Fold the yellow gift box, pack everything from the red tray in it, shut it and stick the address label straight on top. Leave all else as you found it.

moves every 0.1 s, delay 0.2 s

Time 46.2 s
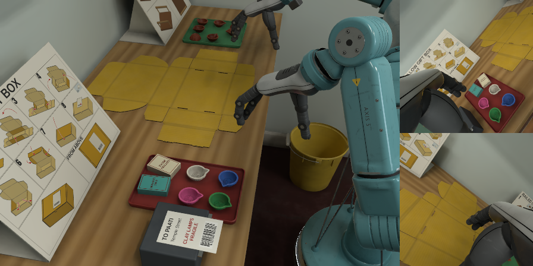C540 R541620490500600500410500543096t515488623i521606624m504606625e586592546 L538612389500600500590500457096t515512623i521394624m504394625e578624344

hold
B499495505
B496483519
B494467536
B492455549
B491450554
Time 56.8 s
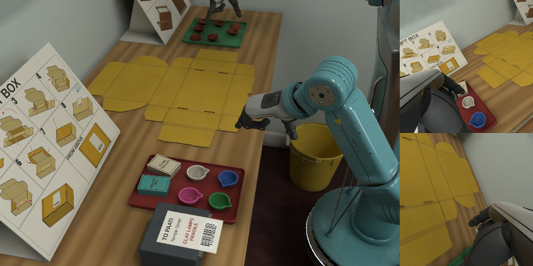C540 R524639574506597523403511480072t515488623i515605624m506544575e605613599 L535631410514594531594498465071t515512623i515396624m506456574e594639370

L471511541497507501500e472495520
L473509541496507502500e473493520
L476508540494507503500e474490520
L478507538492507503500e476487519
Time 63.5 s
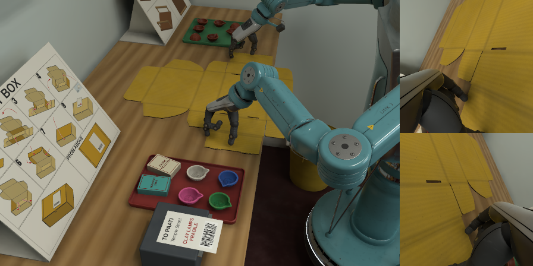C540 R546672570504597522402508481040t515509625i514585626m506544575e625630609 L521672452495597477581491442039t515491625i515416625m506456574e574629383

R507502499i501497500
hold
hold
hold
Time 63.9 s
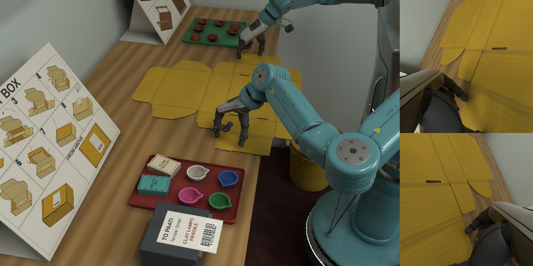C540 R550672569504597522402509481040t515509625i515585626m506544575e627629610 L524672451495597477581491442039t515491625i515415625m506456574e575629381

R492496502497496501500i501497500 L492495502503504500500
R484491503494492503500 L485490504508508500500
R480489500492489505500e502494503 L482489508510510501500
R480492497491488506500i500501500e502496502 L484492511511512502500i500499500
R481495494490487507500i500502500 L485495514512513503500
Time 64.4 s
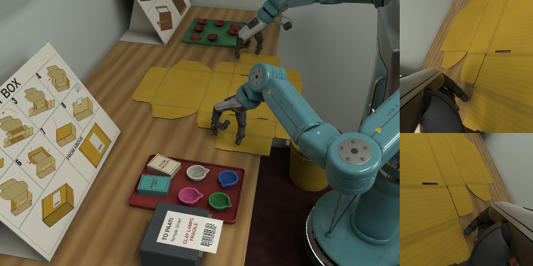C540 R546670569500599517404505473039t515509625i516582626m506544575e627628611 L521670453494599485577495436039t515491625i515417625m506456574e576628380

R481497493490486508500 L486497514512513504500
R481498492490486508500 L486498515512513504500
R481498492490486508500 L486498515512514503500
R481498492491486508500 L486498514512514503500e496503505
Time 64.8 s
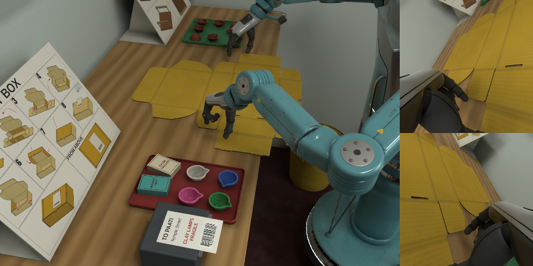C540 R537668566488599502411491455039t515510625i516584626m506544575e627629610 L514668459488599502563509423039t515490625i515416625m506456574e576629381

R481498493491487508500 L486498514512514503500
R480498493490487508500 L485498514512513504500
R482498493491487508500 L486498514511512504500
R488499495494491506500 L491500509507508502500
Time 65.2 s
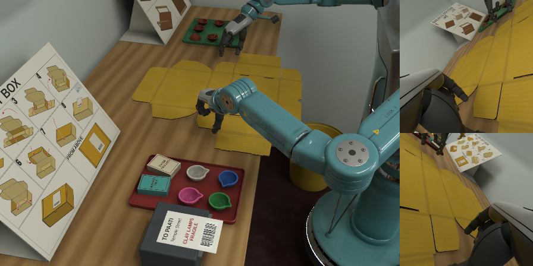C540 R529667562479597486423474441039t515510625i516584626m506544575e623633607 L508667466487597522546526415039t515490625i515416625m506456574e574632384

hold
hold
hold
R500501500
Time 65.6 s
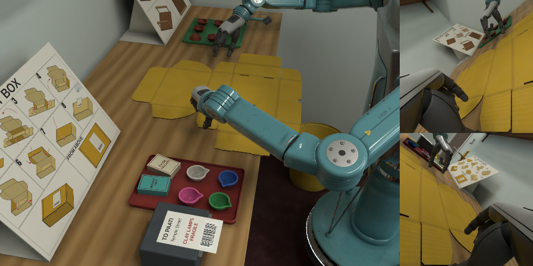C540 R524666560474594476431465436039t515510625i516584626m506544575e621635605 L505666469487594531537534414039t515490625i515416625m506456574e573634387

R500502500e500496500 L500501500e501497500
Re501494498 Le502495501
Re501493496 Le503494503
Re501493494 Le504494504
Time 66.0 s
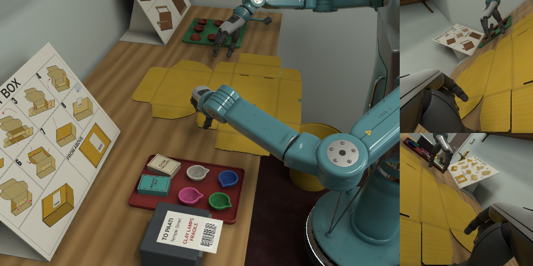C540 R524666561474594476431465436039t515510625i516584626m506544575e621634605 L505666469487594531537534414039t515490625i515416625m506456574e573633387

Re501491493 L500502500e505492505
Re501490492 Le505490507
R500501500e501489490 Le506489508
Re501488489 Le506488508
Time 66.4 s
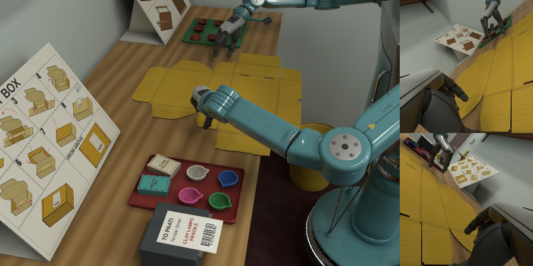C540 R525666560474594476431465436039t515510625i516584626m506544575e621630602 L505666469487594531537534414039t515490625i515416625m506456574e575630389

Re501487489 Le506487509
Re501487488 Le506488510
Re500487487 Le506488511
R500500500e500486487 Le506487511
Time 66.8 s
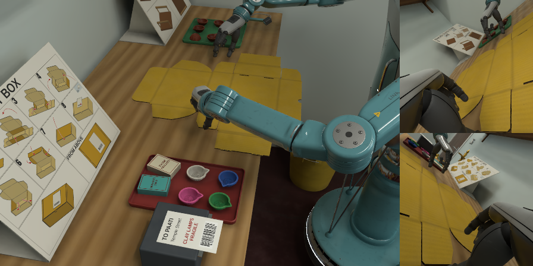C540 R525667561474594476431465436039t515510625i516584626m506544575e622625597 L505667469487594531537534414039t515490625i515416625m506456574e577624393

Re499486487 Le505486511
Re499486486 Le505487512
Re498486486 L500500500e505487513
R500500500e498487487 Le504488512
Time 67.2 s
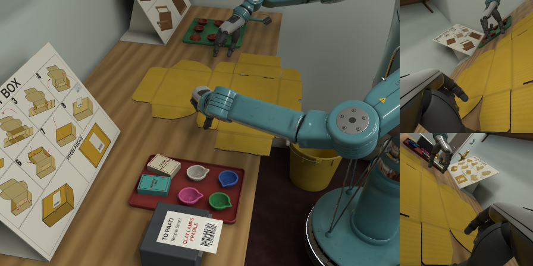C540 R525667561474594476431465436039t515510625i516584626m506544575e621619592 L505667469487594531537534414039t515490625i515416625m506456574e579619398

R500499500e498489489 Le503490510
Re498491491 L500500500e503492508
R500499500 Le502493506
L500498500
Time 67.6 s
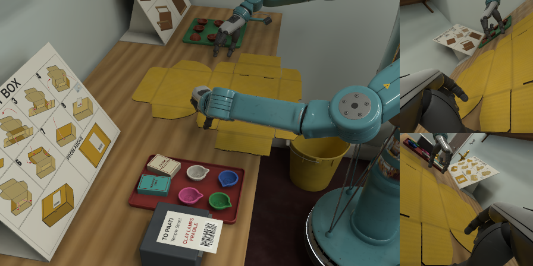C540 R525666561475594476431465436039t515510625i516584626m506544575e620614587 L505667469487594531537534414039t515490625i515416625m506456574e581615403

L500499500
hold
hold
hold
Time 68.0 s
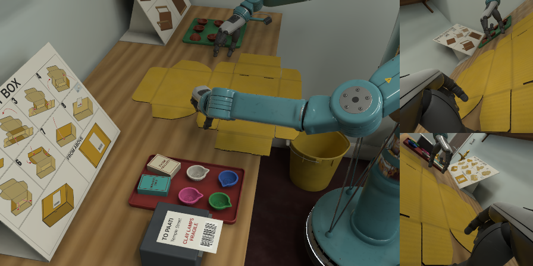C540 R525666560475594476431465436039t515510625i516584626m506544575e620614586 L505667469487594531537534414039t515490625i515416625m506456574e581614404

hold
R500503499 L500503502
R499507497 L500506503
R499509496 L501509504
R499508495 L501508505
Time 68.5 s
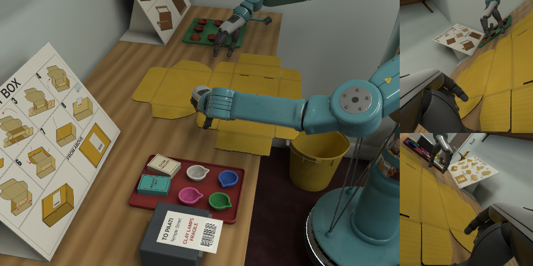C540 R525667560475594476431465436039t515510625i516584626m506544575e620614585 L505667470487594531537534414039t515490625i515416625m506456574e581614405

R499505495 L502505506500501501500
R498502494 L501502507
R498501492501500499500 L501500507500500500500
R498500492 L501500508
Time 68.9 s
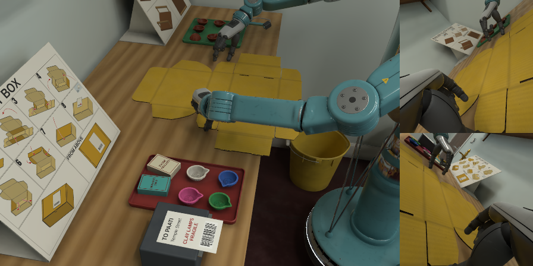C540 R524670558474594476431465436040t515509625i516584626m506544575e619615583 L506670472486594531536534413039t515490625i515416625m506456574e581615407

R499495494500500500500 L501495506
R499489495 L501489505
R499484495 L501484505
R499481493499501500500 L502481507501499500500
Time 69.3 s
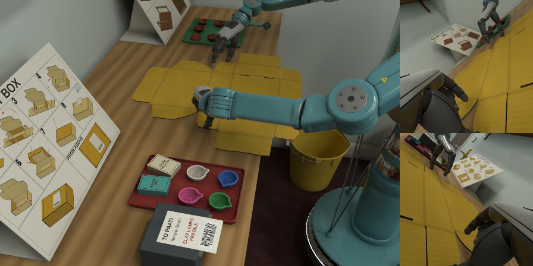C540 R524669556475594477431466436041t514508624i516584626m506544575e619614584 L506669474486594531537534413041t514493624i515416625m506456574e581615406

R498480490499503500500t503504500 L502479510501497500500t503496500
R496479486500504500500 L503478514500496500500
R494480481500506500500t505507500 L503480519500494500500t504493500e495487496
R493483477499509500500t506508500 L503483523501491500500t506492500
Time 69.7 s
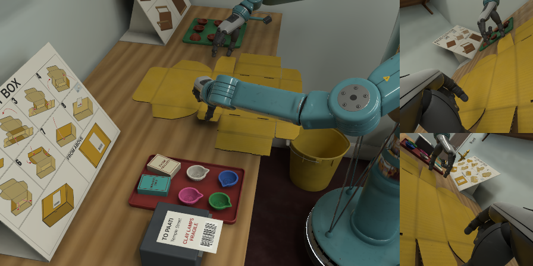C540 R523661553475594478429466438044t512504624i516584626m506544575e620612587 L507661477485594531539534414044t512495624i515416625m506456574e580612403

R493490474499512500500t507511500 L504489527501488499500t507490500
R492498472499514500500t508512501e495494499 L505498529501486499500t508489500
R492507471498516500500t510513501 L504507530501484499500t509488500
R492516472498518500500t511514501 L503516529502482500500t509490500
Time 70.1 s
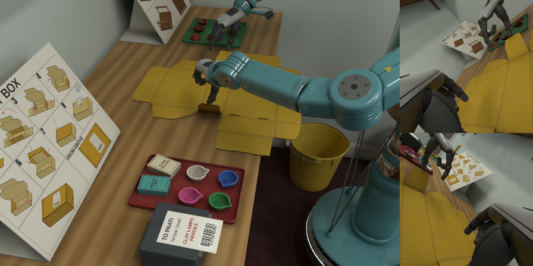C540 R520653545472594483421467448046t510503623i516584626m506544575e618607589 L508652485481594527550533420044t511495623i515416625m506456574e577606403

R492525477499519501500 L500523524501481500500t504497501
R491525483500520502500t501498501 L498522518501480501500t500504502
R493518484499519503500t499496501 L500517517501481502500t499505501
R495518486499518502500t498495500 L502519514501482502500t497505501
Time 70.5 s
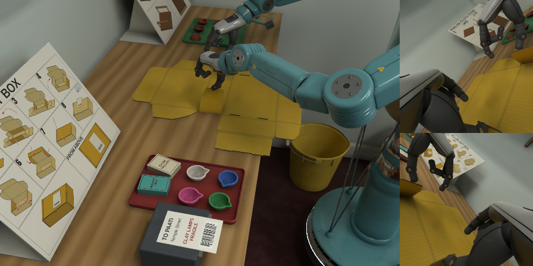C540 R517658535470595490411468469031t521518624i516584626m506544575e617615580 L508658496476595522569532435032t520483624i515416625m506456574e580616413

R496522489500515501500t497495500 L501522512500485501500t496505500
R497522491500512500500t496495500 L501521509500489500500t496505500
R499514495t496495500 L501513505500494501500t497504500
Lt498503500
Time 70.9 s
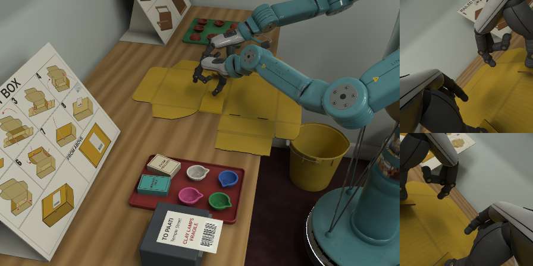C540 R515665530467594496406466490035t519513625i516584626m506544575e618624568 L509665502471594517581534453037t517489625i515416625m506456574e586625424

Rt498496500 L500503500500499500500
R500503501t498495500 Lt499502500
Rt498495499
Rt498494499 Lt500503500
